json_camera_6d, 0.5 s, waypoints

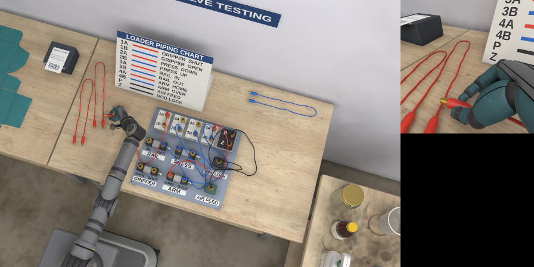R -397 -81 2027, -73 15 67, 11 -94 32, 3, tips 13 27 104, 13 49 105, 6 37 54. Base. Camera 1957, 2 -29 -96
{"arm": {"position": [-0.397, -0.081, 2.027], "rotation": [-0.679, -0.305, -0.668, 0.106, -0.941, 0.321], "gripper": 0.003, "thumb": [0.013, 0.027, 0.104], "index": [0.013, 0.049, 0.105], "middle": [0.006, 0.037, 0.054]}, "base": [0.000, 0.000, 0.000]}

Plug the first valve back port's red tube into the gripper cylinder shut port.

{"arm": {"position": [-0.412, -0.083, 2.005], "rotation": [-0.676, -0.300, -0.673, 0.070, -0.935, 0.347], "gripper": 0.000, "thumb": [0.015, 0.034, 0.102], "index": [0.014, 0.043, 0.104], "middle": [0.006, 0.037, 0.054]}, "base": [0.000, 0.000, 0.000]}
